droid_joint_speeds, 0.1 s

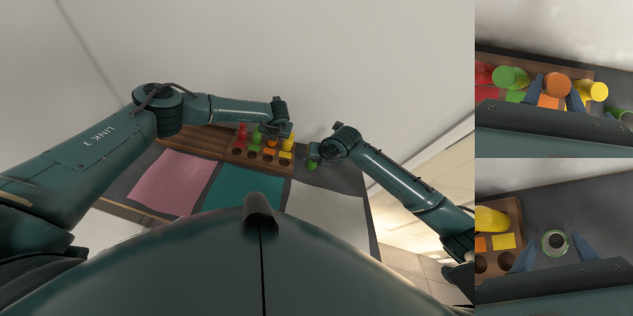R joints 35 44 -47 106 35 -83 51, 509 -250 48, 42 -6 -90, -12 -99 1, 64. L joints 83 -4 -107 61 -117 56 -116, 594 -93 76, 50 -13 -86, -25 -97 0, 38. Torso joints 504. Base. Head 6 52. Camera 104 8 530, 62 6 -78, 10 -99 0

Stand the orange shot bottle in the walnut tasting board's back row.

[0.00, 0.00, 0.00, 0.00, 0.00, 0.00, 0.00, 0.42, -0.03, -0.03, -0.01, -0.09, 0.01, -0.04, -0.05, 0.69, 0.000, 0.000, 0.000, 0.00, 0.00, 0.00]
